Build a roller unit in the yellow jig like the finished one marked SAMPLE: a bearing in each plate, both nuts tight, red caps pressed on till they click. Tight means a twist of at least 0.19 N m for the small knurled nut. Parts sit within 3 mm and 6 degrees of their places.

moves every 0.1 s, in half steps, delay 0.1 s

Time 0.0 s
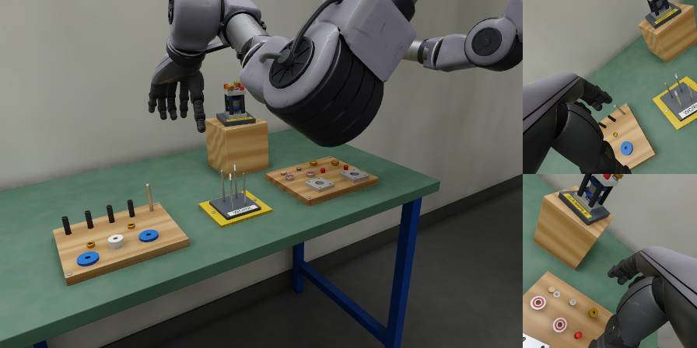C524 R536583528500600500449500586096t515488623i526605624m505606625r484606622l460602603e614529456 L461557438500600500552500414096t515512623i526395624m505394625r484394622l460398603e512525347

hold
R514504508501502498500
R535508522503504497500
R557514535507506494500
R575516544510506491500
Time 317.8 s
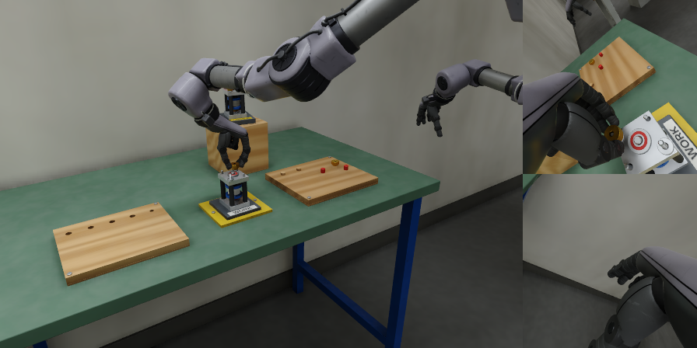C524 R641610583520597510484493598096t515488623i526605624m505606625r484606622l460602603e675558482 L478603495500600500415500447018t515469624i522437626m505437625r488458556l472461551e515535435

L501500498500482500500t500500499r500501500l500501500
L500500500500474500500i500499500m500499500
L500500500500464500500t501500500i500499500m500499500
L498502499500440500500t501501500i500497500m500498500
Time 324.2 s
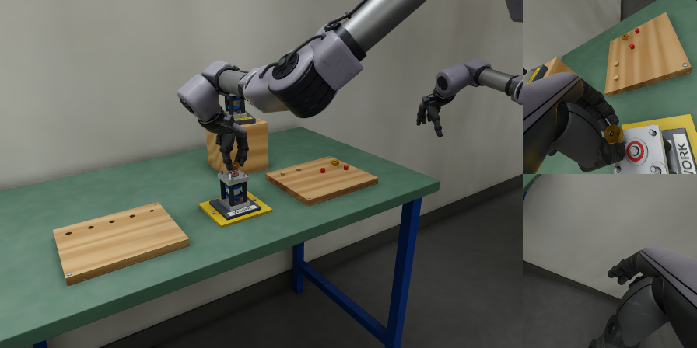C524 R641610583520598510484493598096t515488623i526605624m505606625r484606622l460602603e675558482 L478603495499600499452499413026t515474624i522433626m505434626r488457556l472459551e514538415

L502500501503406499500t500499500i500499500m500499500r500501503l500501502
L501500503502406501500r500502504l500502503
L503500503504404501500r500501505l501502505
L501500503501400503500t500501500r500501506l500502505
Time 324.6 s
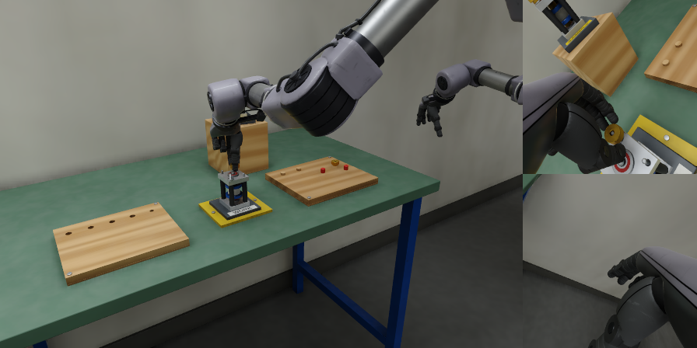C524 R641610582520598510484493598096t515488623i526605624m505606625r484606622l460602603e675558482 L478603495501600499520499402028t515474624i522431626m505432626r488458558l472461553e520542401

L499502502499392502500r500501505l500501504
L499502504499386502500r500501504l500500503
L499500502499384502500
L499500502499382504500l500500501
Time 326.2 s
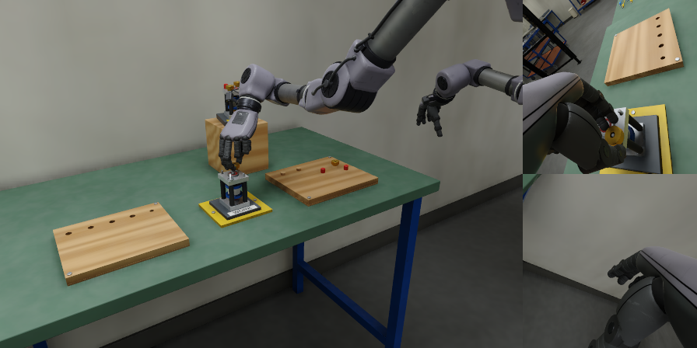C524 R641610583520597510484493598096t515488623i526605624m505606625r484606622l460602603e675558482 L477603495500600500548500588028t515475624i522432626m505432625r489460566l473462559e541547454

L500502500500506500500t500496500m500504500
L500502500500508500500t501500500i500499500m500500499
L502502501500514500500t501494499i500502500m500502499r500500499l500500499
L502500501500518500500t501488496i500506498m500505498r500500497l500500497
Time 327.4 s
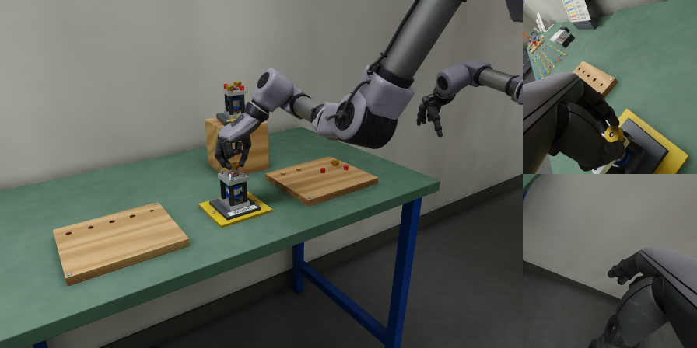C524 R641610583520598510484493598096t515488623i526605624m505606625r484606622l460602603e675558482 L478603495500600500600500510018t515470624i522437625m505438624r489459559l473462554e544558426

L501500498503598499500
L501500498503600499500
L501502498501600498500r500499499l500499499
L501502498501600498500
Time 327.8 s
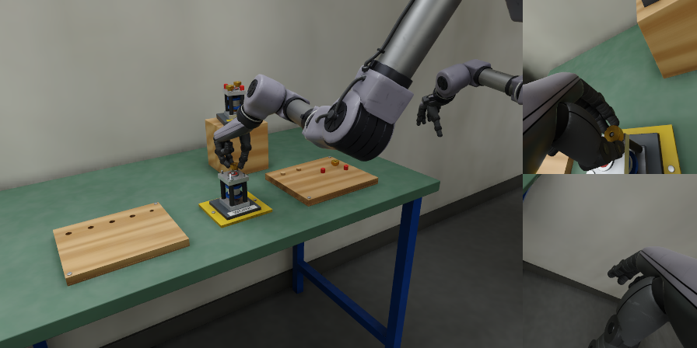C524 R641610583520598510484493598096t515488623i526605624m505606625r484606622l460602603e675558482 L478603495500600500580500440018t515470624i522437625m505437625r488459557l473461552e534554407

L501500498501600498500
L499500497501596498500
L499502497501594498500
L497502497501594498500
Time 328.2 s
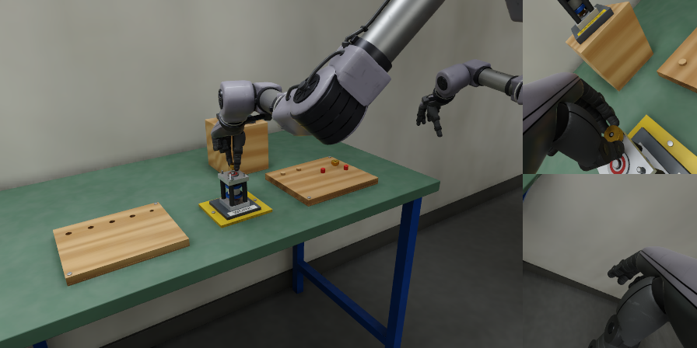C524 R641610583520598510484493598096t515488623i526605624m505606625r484606622l460602603e675558482 L478603495499600499519500402018t515470624i522437625m505437625r488458556l472460551e521542401

L497500497499596497500
L497500497499598497500
L496500499499600497500
L496500499499600497500
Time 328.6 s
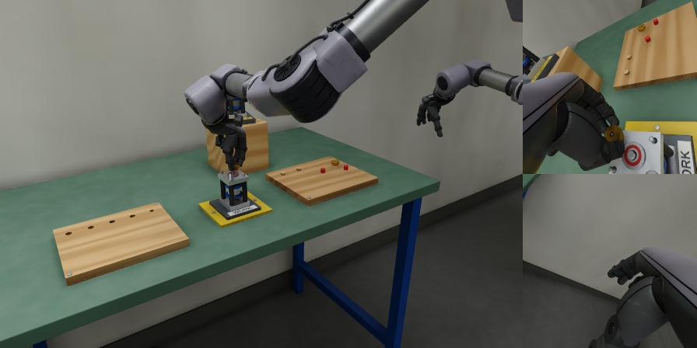C524 R641610583520597510484493598096t515488623i526605624m505606625r484606622l460602603e675558482 L478604495498600500451499413018t515470624i522437625m505437624r488458556l472460551e514538415

L501500498499570497500
hold
L501500498496508499500
hold
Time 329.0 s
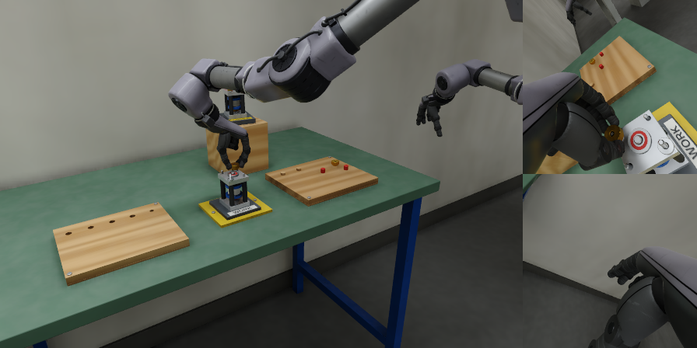C524 R641610583520597511484493598096t515488623i526605624m505606625r484606622l460602603e675558482 L478604495500600501415500448018t515469624i522437626m505437625r488458556l472460551e515535435

hold
hold
hold
L502500501500494500500t500491498i500506498m500505499
L502500501500490500500t500498500i500501500m500501500
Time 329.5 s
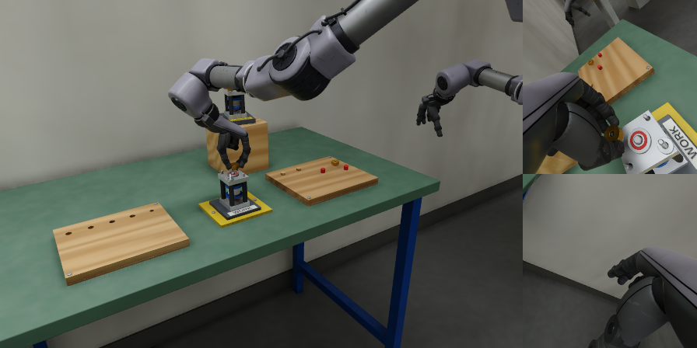C524 R641610583520597510484493598096t515488623i526605624m505606625r484606622l460602603e675558482 L478603495500600500414500449018t515470624i522437626m505437625r488458556l472460551e515535436

L500500500500486500500t500500499i500499500m500499500
L500500500500482500500t500500499i500499500
L500500500500476500500i500499500m500499500
L500500500500464500500t501500500i500499500m500499500
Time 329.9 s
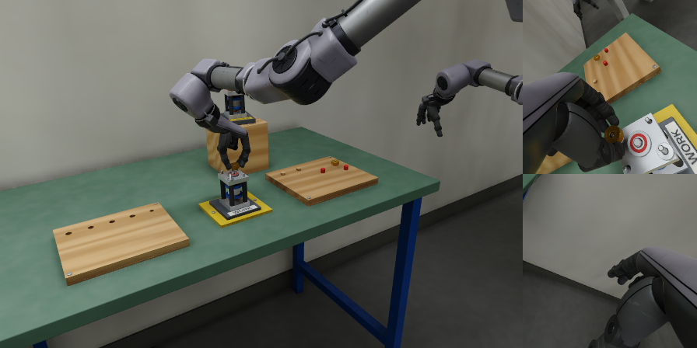C524 R641610583520598510484493598096t515488623i526605624m505606625r484606622l460602603e675558482 L478603495500600500420500440021t514472624i522436626m505436625r488458556l472460551e515536432

L498500499502440501500t501503501i500496500m500497500
L501500498502418501500
L503500499500408500500t500501500i500498500
L504500501502406501500i500499500r500501502l500501502
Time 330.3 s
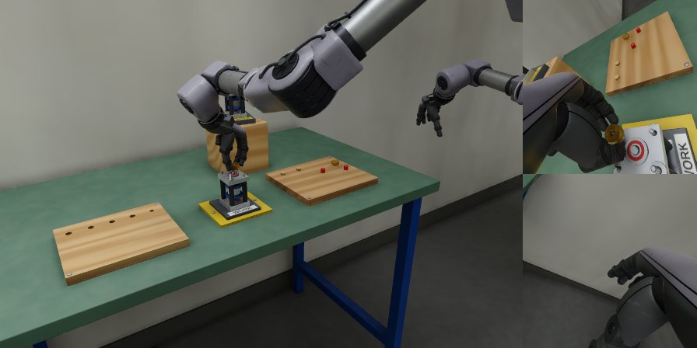C524 R641610583520598510484493598096t515488623i526605624m505606625r484606622l460602603e675558482 L478603495499600499452499412027t515474624i522432626m505433625r488458556l472460551e514538415

L503500503504406500500i500499500r500501503
L504502501504406500500r500501503l500501503
L501500503502404501500t500501500r500501505l500501504
L500500504499398502500m500499500r500501505l500501504
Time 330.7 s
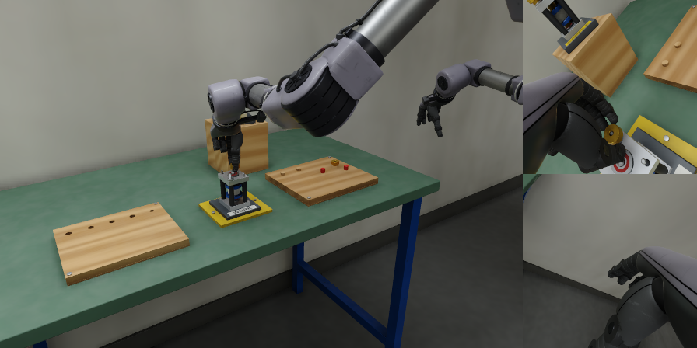C524 R641610582520598510484493598096t515488623i526605624m505606625r484606622l460602603e675558482 L478604495501600500519499402027t515474624i522431626m505432625r488459559l473461554e520542401

L499500504499390502500r500501505l500501504
L499500504499386502500
L497502501499384504500r500500502
L497500501499382504500l500500501
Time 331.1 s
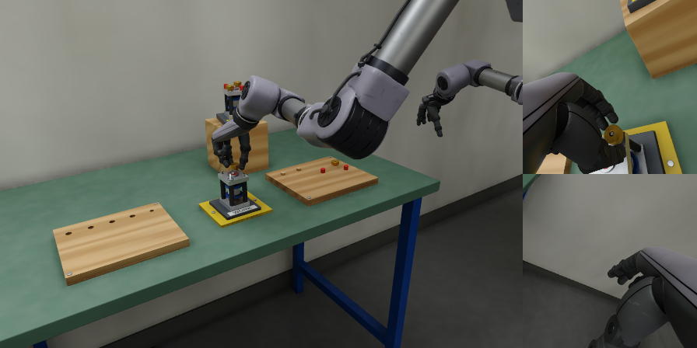C524 R641610583520597510484493598096t515488623i526605624m505606625r484606622l460602603e675558482 L478603495502600501584499445028t515475624i522431626m505432625r489460565l473463559e535554408

L499500502497382501500
L499498502497382501500
L499496502497384501500
L499498502496382500500
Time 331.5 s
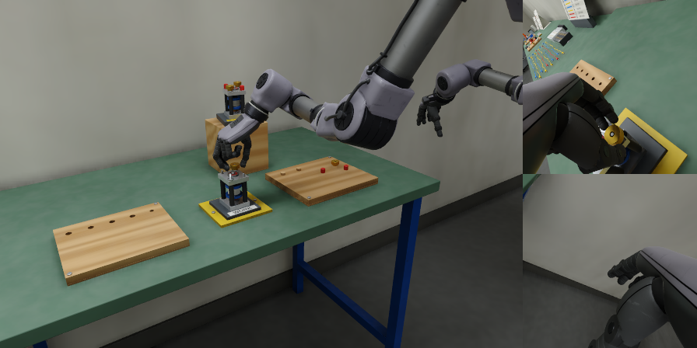C524 R641610583520597511484493598096t515488623i526605624m505606625r484606622l460602603e675558482 L478604495501600502595499530028t515475624i522431626m505432625r489460566l473463559e544557431

L499498502496386499500
L502494501496426499500
L501496498496470500500
hold
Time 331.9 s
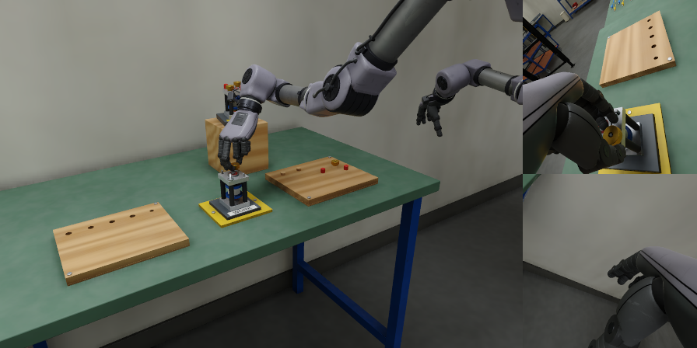C524 R640610583520597511484493598096t515488623i526605624m505606625r484606622l460602603e675558482 L477603496500600502550499587028t515475624i522431626m505432625r489460566l473463559e541548453

hold
L502498501500502500500i500503499m500501500
L502500501500504500500t500496500i499506499m500504500
L502502501501508498500m500505500
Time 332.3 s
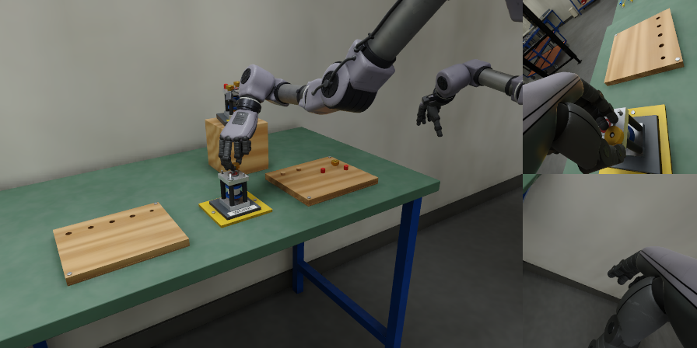C524 R641610583520597510484493598096t515488623i526605624m505606625r484606622l460602603e675558482 L477603495499600501548500588028t515475624i522432625m505432625r489460566l473463559e541548454

L500502500500510500500t500496500i500504500m500505500
L500500500500514500500t500496500i500499500m500505500
L502500501500518500500t500499500i500499500m500501500
L500500500500532500500t502485496i499507498m500507497r500500499l500500499
